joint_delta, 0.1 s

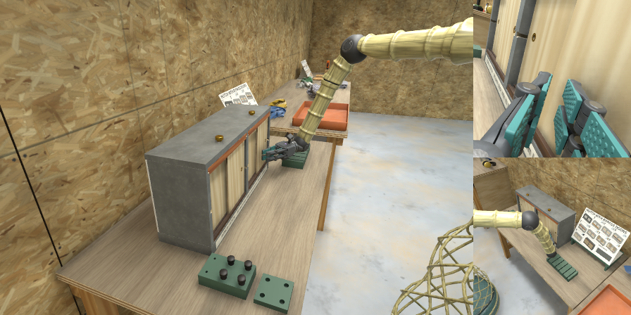R joints 91 51 16 79 -100 75 14, 749 -478 125, 70 72 -1, 72 -70 1, 18. Torso joints 796. Base. Camera 703 652 632, 15 -90 -42, -99 -16 -1

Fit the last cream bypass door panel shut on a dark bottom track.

R527516490572521455452499 T502
